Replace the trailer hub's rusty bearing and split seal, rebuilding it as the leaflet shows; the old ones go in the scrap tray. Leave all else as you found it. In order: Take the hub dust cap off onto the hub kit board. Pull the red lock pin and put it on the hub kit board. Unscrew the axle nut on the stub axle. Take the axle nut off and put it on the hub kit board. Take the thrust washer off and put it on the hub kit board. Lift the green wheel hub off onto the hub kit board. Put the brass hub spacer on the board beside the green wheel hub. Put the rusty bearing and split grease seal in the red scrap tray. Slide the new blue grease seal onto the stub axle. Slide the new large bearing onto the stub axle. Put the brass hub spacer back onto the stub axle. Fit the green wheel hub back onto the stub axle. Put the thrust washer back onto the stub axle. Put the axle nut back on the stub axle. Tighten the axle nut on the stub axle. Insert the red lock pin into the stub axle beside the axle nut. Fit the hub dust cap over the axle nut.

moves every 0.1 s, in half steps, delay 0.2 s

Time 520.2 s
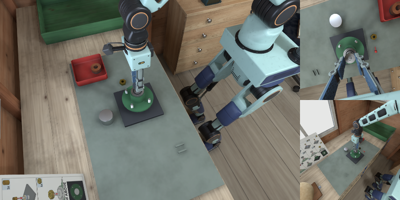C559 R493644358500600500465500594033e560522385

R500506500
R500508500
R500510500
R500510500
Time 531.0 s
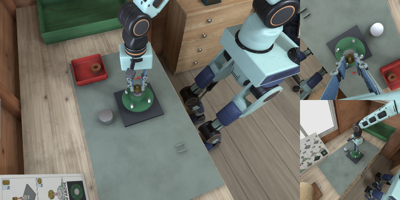C559 R493648358500600500401500512026e554525391

R502502499498614501500
R502500499498616501500
R502500499500614500500
R502500499500612500500
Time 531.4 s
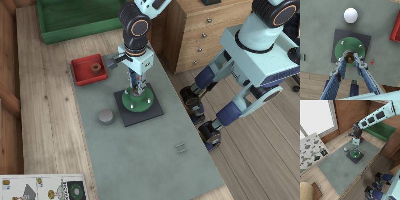C559 R493648358500600500444500583026e557524385

R502500499498610501500
R502500499497612500500
R502500499499612498500
R502500499500614500500
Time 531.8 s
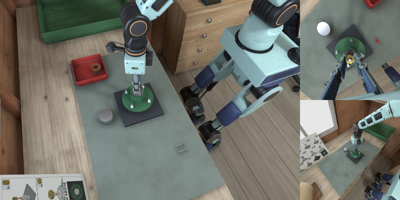C559 R493648358500600500515500599026e559524380

R502500499498614501500
R502500499498612501500
R500500497500610500500
R500500497500614500500
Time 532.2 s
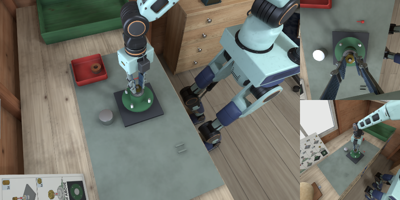C559 R493649358500600500584500554026e561525374

R500500497498612501500
R500500497498612501500
R500500497500604500512
R500500497500564500500
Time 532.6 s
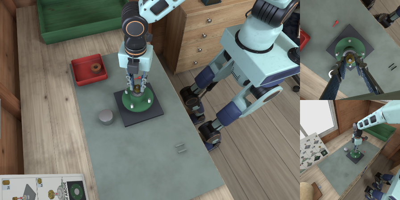C559 R493649358500600500592500461026e564527365

R500500497498524501500
hold
R500500497500498500500
hold
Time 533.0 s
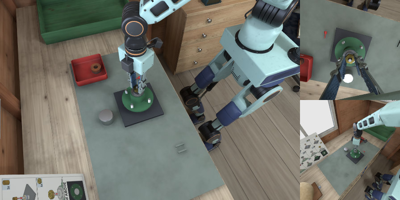C559 R493649358500600500576500435026e565528363

hold
hold
R498500501500492500500
R500500500500452500500
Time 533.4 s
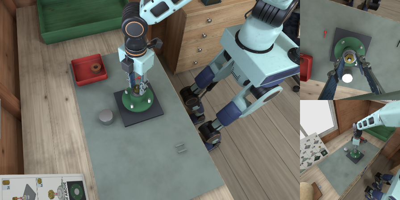C559 R493649358500600500577500436038e565528362

R500500500500408500500
R500500503500386500500
R498500501500384500500
R500500500500384500500
